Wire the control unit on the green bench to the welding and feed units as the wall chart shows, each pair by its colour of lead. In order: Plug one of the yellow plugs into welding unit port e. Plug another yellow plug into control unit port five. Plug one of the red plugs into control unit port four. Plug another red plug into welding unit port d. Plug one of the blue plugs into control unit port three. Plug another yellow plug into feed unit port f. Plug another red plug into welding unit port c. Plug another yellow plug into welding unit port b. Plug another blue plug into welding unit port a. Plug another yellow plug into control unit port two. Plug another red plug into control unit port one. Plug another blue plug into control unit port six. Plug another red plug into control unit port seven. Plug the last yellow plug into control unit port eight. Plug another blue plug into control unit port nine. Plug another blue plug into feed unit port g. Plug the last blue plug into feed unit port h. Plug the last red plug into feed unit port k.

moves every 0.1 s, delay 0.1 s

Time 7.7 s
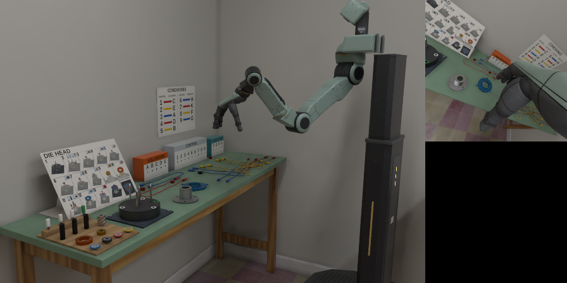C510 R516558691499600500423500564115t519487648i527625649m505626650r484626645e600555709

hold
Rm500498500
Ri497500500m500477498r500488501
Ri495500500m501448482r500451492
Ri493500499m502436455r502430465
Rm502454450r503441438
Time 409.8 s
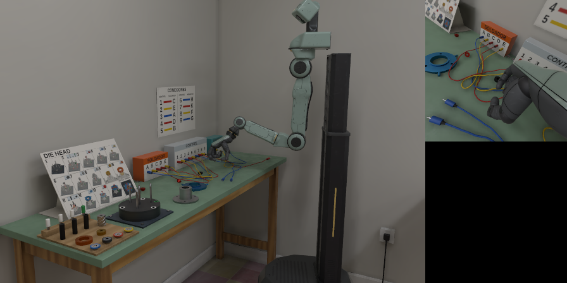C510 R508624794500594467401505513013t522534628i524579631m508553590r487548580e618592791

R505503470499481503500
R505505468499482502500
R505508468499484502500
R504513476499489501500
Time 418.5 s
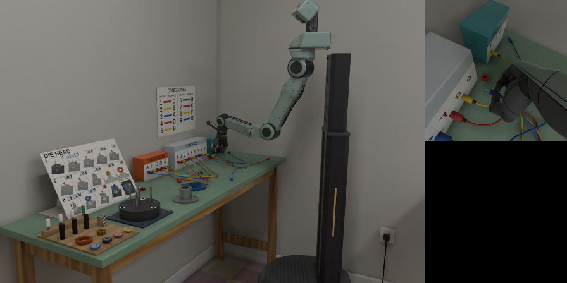C510 R502631887457589486545534582000t522541629i525567631m508554576r487551567e585582817

hold
R493502505
R486504509
R484503510
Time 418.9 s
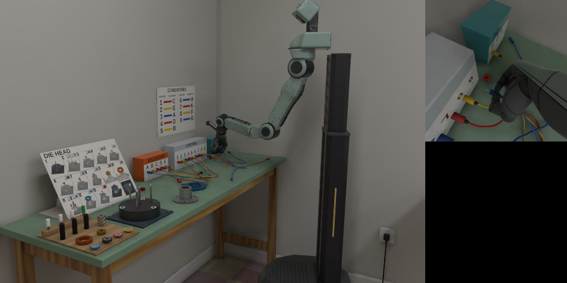C510 R499632889457589486545534582000t522541629i525567631m508554576r487551567e582580819

R486502509
R488499507
R491499505
R494500503
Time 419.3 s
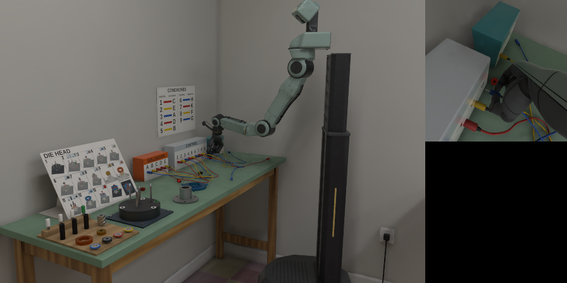C510 R493633892458589486545534582000t522541629i525567631m508554576r487551567e577577822

R495499502500500500500
hold
hold
R500500500
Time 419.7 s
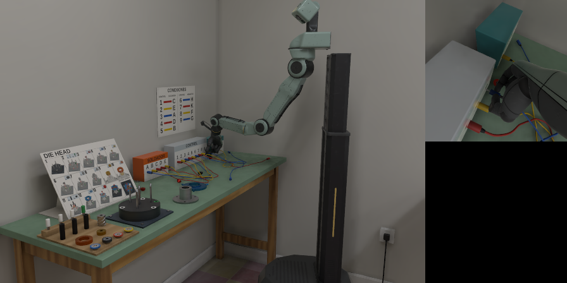C510 R492633892458589486545534582000t522541629i525567631m508554576r487551567e576576823

hold
Rt502510496i502488493r500500501
Rt503518491i504481487m500500501r500500502
Rt504524486i505476482r500500501
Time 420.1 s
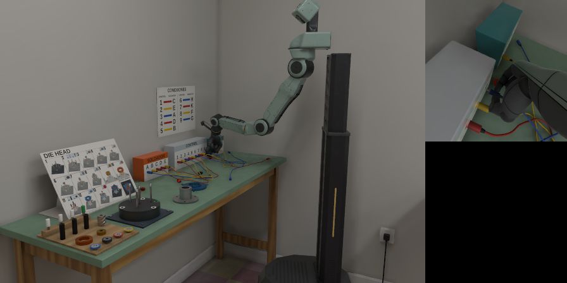C510 R492633892458589486545534582000t522541629i525567631m508554576r487551568e576576823

R498500501t504525486
R497500502t504526486i506475482m500500499
R497499502r500500499
Ri506475481
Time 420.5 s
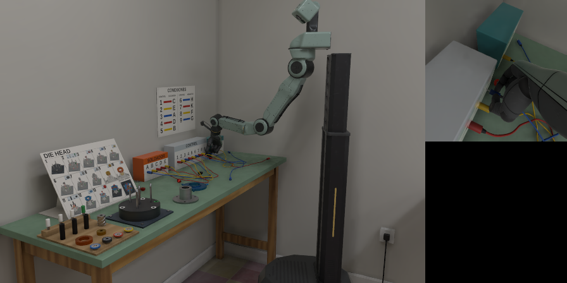C510 R491633893458589486545534582000t522542629i525567631m508554576r487551568e575576823

hold
hold
R495499503
R492499504
R490498505
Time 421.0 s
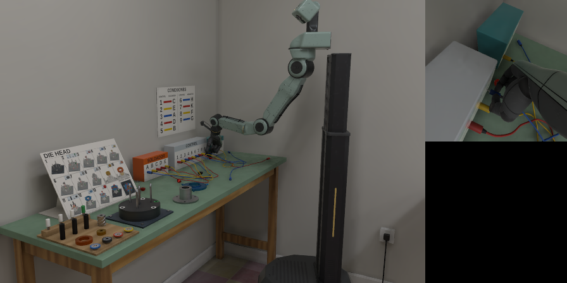C510 R491633893458589486545534582000t522542629i524567631m508554576r487551567e574575824

R489498505
R488498506
R487498506
Rt506525484i506475482
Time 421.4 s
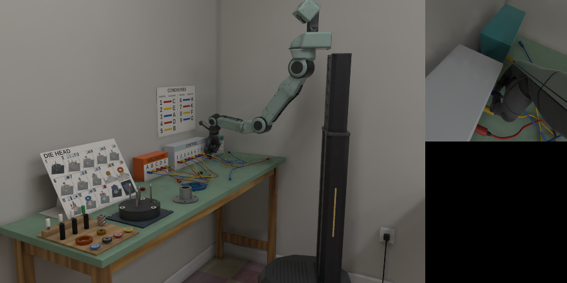C510 R489633894458590486546534582000t520542628i524567631m508554576r487551567e572573825

R489498505
hold
hold
R495499503
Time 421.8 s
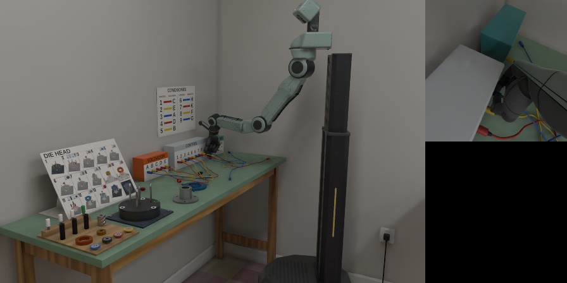C510 R489633894458590486546534582000t519543628i524567631m508554576r487551567e571573825

R499500501
R501500499
R502500498
R502500498
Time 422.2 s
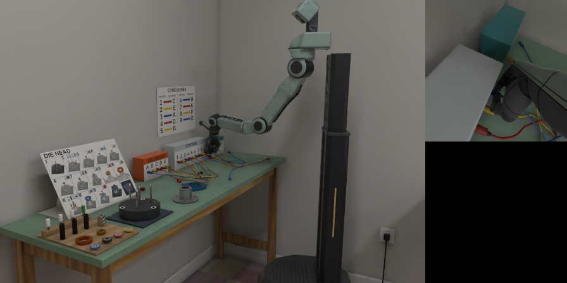C510 R489633894457589486545534582000t521543629i524567632m508554576r487551567e573574824

R502500499
R502500500
hold
hold
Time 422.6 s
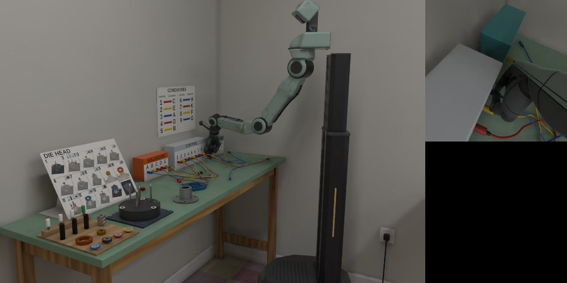C510 R489633894458589486545534582000t522542629i524567632m508554576r487551567e573574824

R501500501
R499500501t503521488i505479486
R499500501t501508496i502491496
Rt501500500i500499500
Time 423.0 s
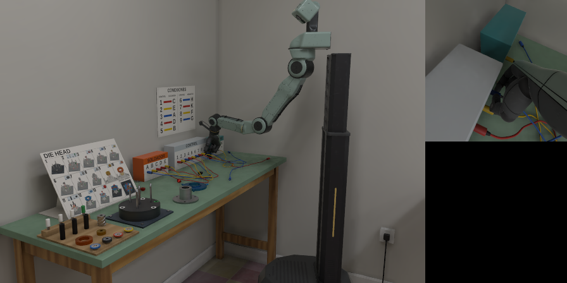C510 R489633894458589486545534582000t521542629i524567632m508554576r487551567e573574825

Rt501499500i500501500
R499501500t501499500
Ri500501500
Rt500498500i499503500
Rt500494500i499508499m500499503r500499503
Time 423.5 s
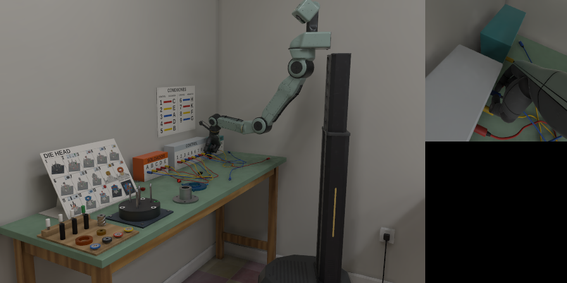C510 R489633894458589486545534582002t522540629i524569632m508554576r487551567e573574825

Rt501492499i499510498m500499507r500499506
Rt501495500i500505499m500500507r500499506
R501498499t501500500i500501500m500500507r500499507
R506489496t500503500m500500507r500499506
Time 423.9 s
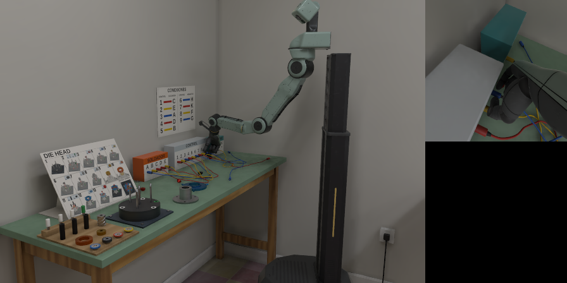C510 R489632894458589486545534582012t522534629i524577631m508553583r487550575e573574824

R513480493t500503500i500499500r500499505
R517477490m500500503
R518479490m500500502
R512487493m500500501
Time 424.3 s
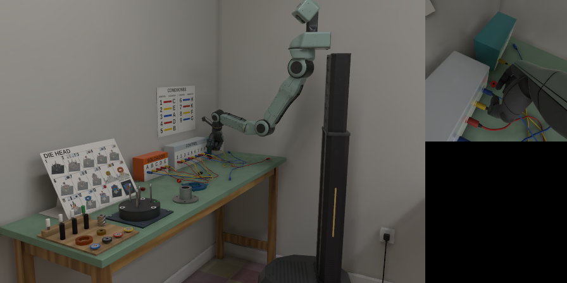C510 R496623890457589486545534583009t523537629i524577631m508552589r487549579e578578821

hold
R500500500
hold
hold
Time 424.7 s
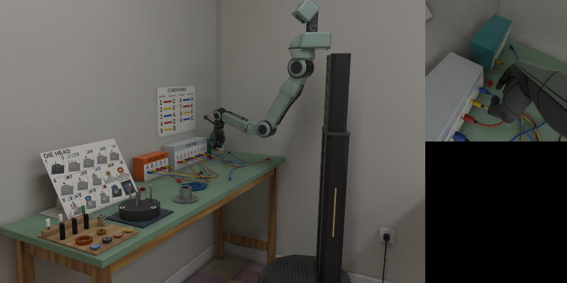C510 R497622890458589486545534582009t522537629i524577631m508552589r487549579e579579820

hold
hold
R502500487500498500500t500498500i500502500
R505501473501495500500t500497500i500503500
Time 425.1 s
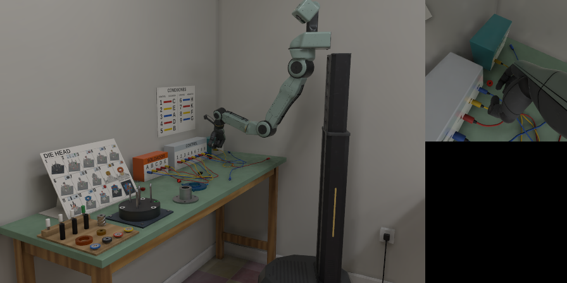C510 R497622888458589485544534583009t522536629i524577631m508552589r487549579e580579819

R507501465502490499500
R507500463502484499500t500498500
R507500465502482500500
R506501469502481500500
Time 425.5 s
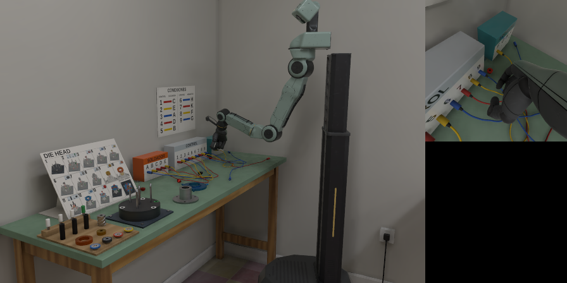C510 R501622872462590480526531591013t522534629i524579631m508552589r487549579e589585810

R505501471502481500500
R505501472502482500500
R505500473502482500500
R504500474502481500500
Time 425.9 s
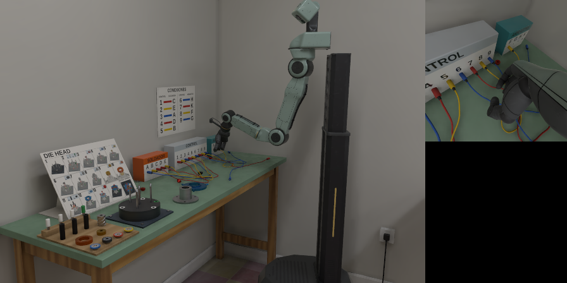C510 R503622859469592474499527596013t522534629i524580631m508552589r487549579e597588804

R504500476502481501500
R505501476502482501500
R504500476502482501500
R504500476502482501500
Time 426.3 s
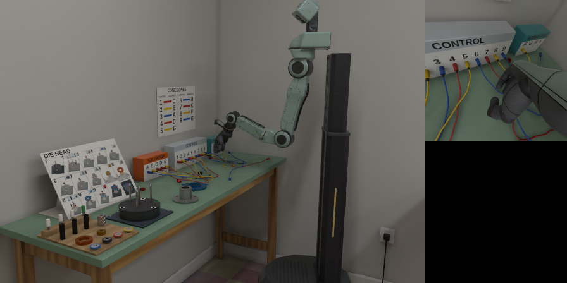C510 R505623848476592470472523593013t522534629i524580631m508552589r487549579e604590799

R504501477502482502500
R504500477501481502500
R504500477501481502500
R504500478502482502500
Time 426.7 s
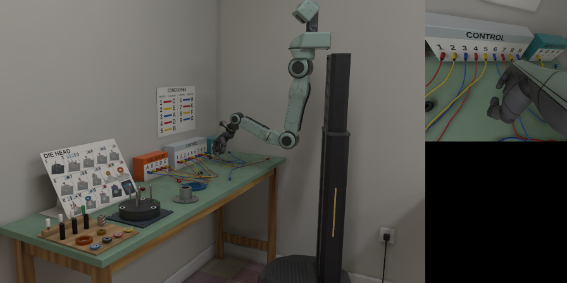C510 R507623837483593467446519582013t522534629i524580631m508552589r487549579e610591796

R504501477501482502500
R504500477501482502500
R504501478501482502500
R504500477501481502500
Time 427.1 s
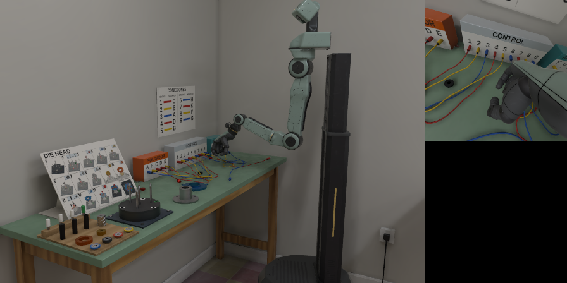C510 R510623827490594466425515564013t522534629i524580631m508552589r487549579e614592794

R504500477501481502500
R504500477500482502500
R504500477500482503500
R504500476500482503500
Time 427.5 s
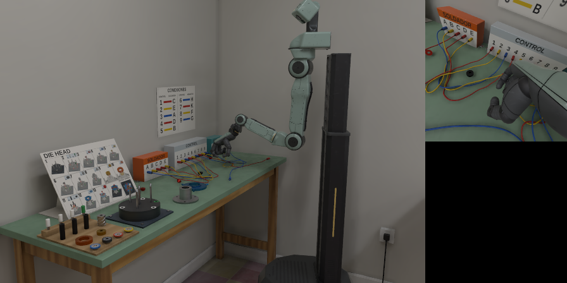C510 R512623817496594466409511540013t522534629i524580631m508552589r487549579e617592792

R505501475500482502500
R505501475500482502500
R504500475499481503500
R504500474499481503500
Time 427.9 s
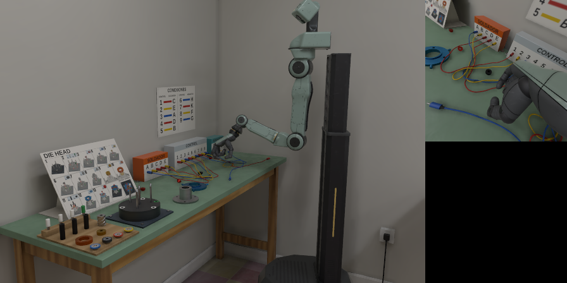C510 R514623806502594467401507513013t522534629i524580631m508552589r487549579e618592791

R505501473499482502500
R506502472499482502500
R506502470499482503500
R506503468499482503500
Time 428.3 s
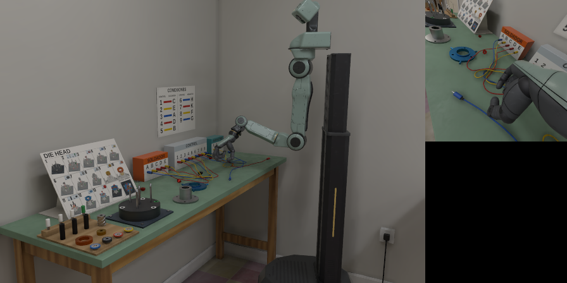C510 R517624793508594468401503485013t522534629i524580631m508552589r487549579e619592791

R506505467498482502500
R506508467498483502500
R504514475499489501500
R503518485499496500500
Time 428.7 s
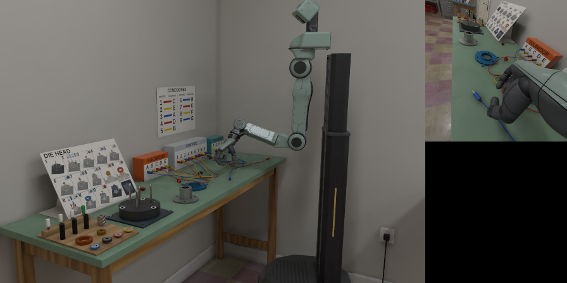C510 R519628780513594469408500462013t522534629i524580631m508552589r487549579e619592791

R502512493
R501504498
hold
hold
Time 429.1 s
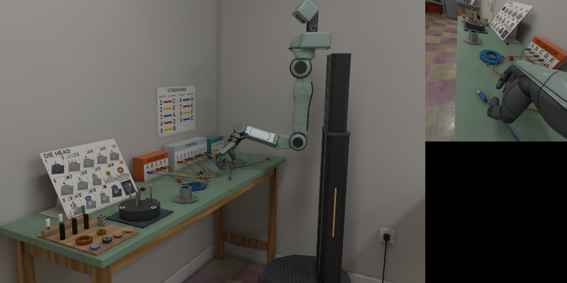C510 R520631778513594469408500461013t522534629i524580631m508552589r487549579e620592791

hold
R502505493
R505510487
R506513485
R505515486
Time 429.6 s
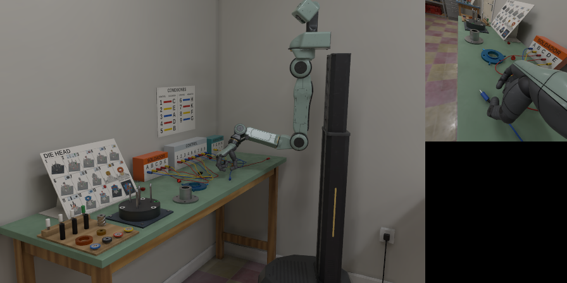C510 R521634774514594468408500461013t522533629i524580631m508552589r487549579e623592790

R504517490
R502517494
R501514497
R501511499
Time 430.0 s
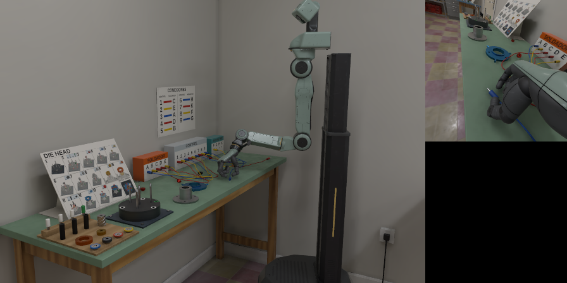C510 R523641770514594469408500461013t522533629i524580631m508552589r487549579e626592790

R500506500500501501500
hold
R500500500500500500500
Rt500502500i500498500
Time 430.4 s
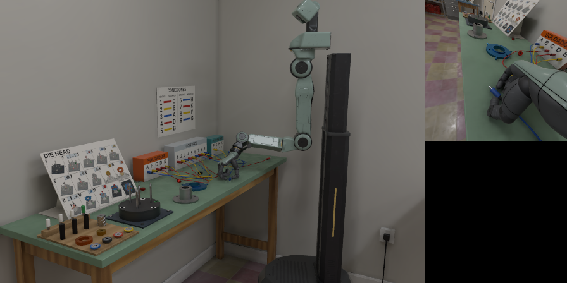C510 R523644770513594468407500462013t522534629i524579631m508552589r487549579e626592790

Rt500505500i500495500
Ri500495500
Ri501495500
Ri501495500
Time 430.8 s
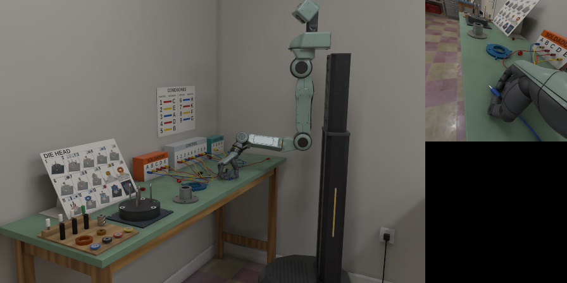C510 R523644770513594468408500462007t522538629i524575631m508552589r487549579e626592790

Rt500501500i501495500
Rt500502500i500495500
Rt500499499i500499499
Rt500503498i500496497m500500497r500500498
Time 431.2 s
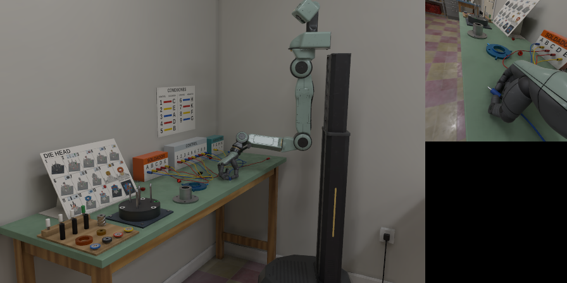C510 R523644770513594468408500462003t522539629i524570631m508552589r487549579e626592790

Rt501506497i501494496m500500496r500500496
Rt501507497
Rt501508497i501493497m500500496r500500497
Ri501493498m500500496r500500497
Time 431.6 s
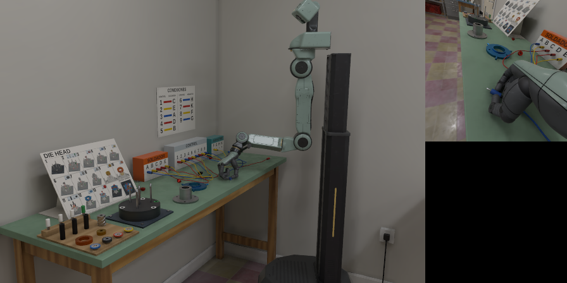C510 R523644770513594468408500462001t522540627i525568629m508552586r487549576e626592790

Rm500500496r500500497
Rt501508498i501493497m500500496r500500497
R500497500i502492496m500500496r500501497
R500486501t502509497r500501497
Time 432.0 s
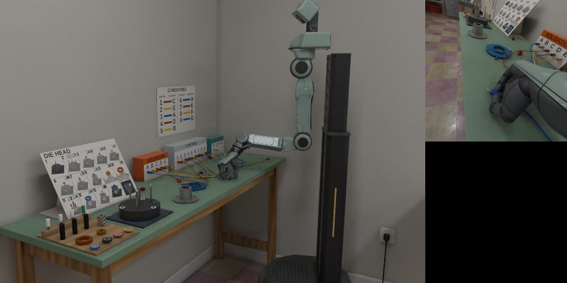C510 R523644770513594468408500462000t522541628i525568630m508553580r487549572e626592790

R500473504500501500500m500501497r500501497
R503463513500505499500
R507458523501509498500m500501498r500501498
R510458529501513498500
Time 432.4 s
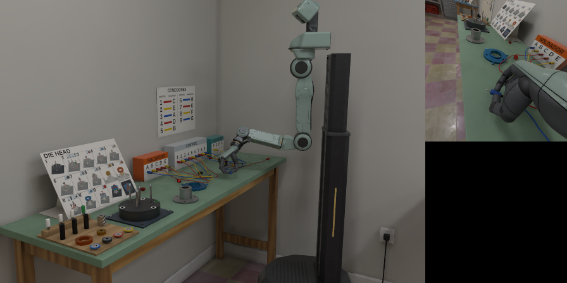C510 R523631774512594468406500467000t522542628i526568630m508554577r487550569e627592789

R511459531501516498500
R512462533500517497500
R513467536500518497500
R513473538501518496500
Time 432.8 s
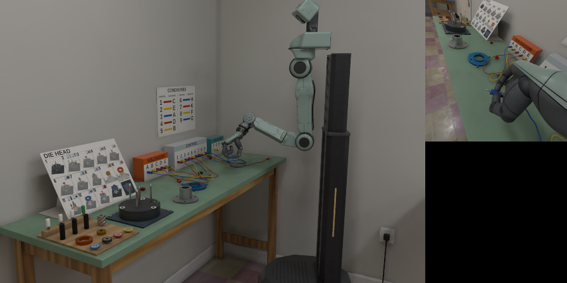C510 R528613788506594466400503491000t522542628i526568630m508554576r487551568e630592787

R513478539501518496500
R513483540500518497500
R513487540500518497500
R513491539500518496500
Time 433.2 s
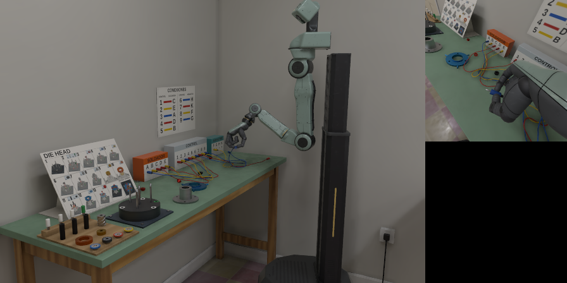C510 R534604805500594465402507519000t522542628i526568630m508554576r487551568e628592786

R513493539500518496500
R512495540500518497500
R512497539500518497500
R512498539500518497500
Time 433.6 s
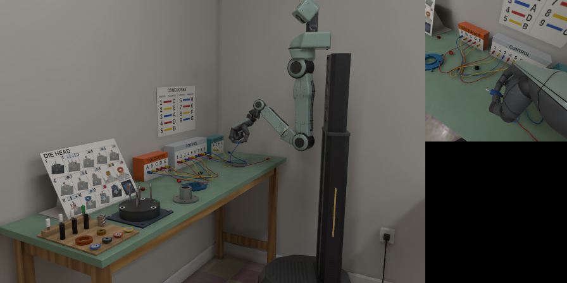C510 R539601822494593465411511544000t522542628i526568630m508554576r487551568e626592786

R512498538499518497500
R512498538499518497500
R512498538499519497500
R512498538499519497500
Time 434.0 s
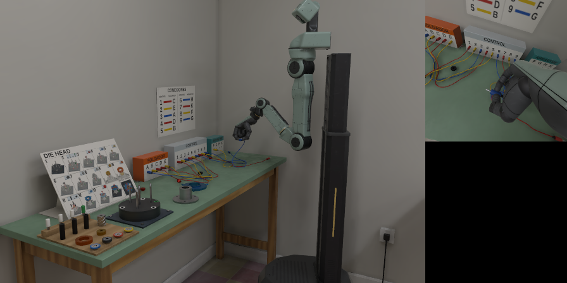C510 R544600839488593465427516567000t522542628i526568630m508554576r487551568e622592789

R512499537499518497500
R511499537499518497500
R510499538499518498500
R509500539499518498500t503508497r499501500
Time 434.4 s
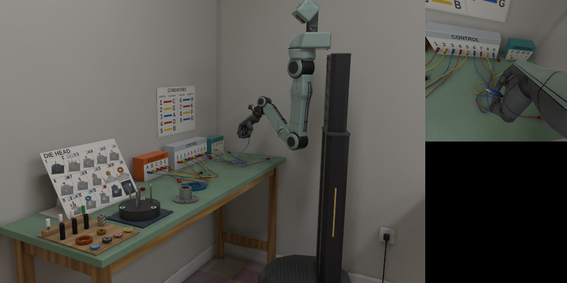C510 R549599855482592467449520583000t522542628i526568630m508554576r487551568e617592795

R507502539498518498500
R504504539498519498500
R502506540498519498500
R498509540499518499500
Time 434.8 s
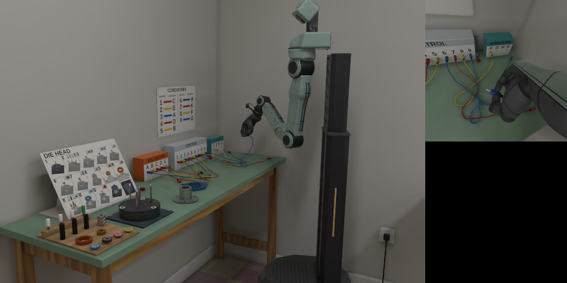C510 R552600872475592469474525593000t522542628i526568630m508554576r486552568e613591804

R494511540499518499500
R490513539498518499500
R486516538498519499500
R481519536498519500500
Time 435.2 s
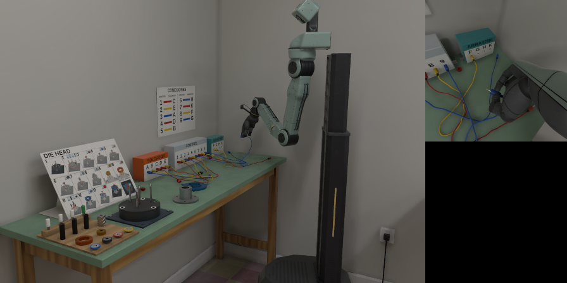C510 R548605890468591473501529596000t522542628i526568630m508554576r486552568e607589813

R477522535499518500500
R474524535499518500500
R472525534499518500500
R472526533499516500500
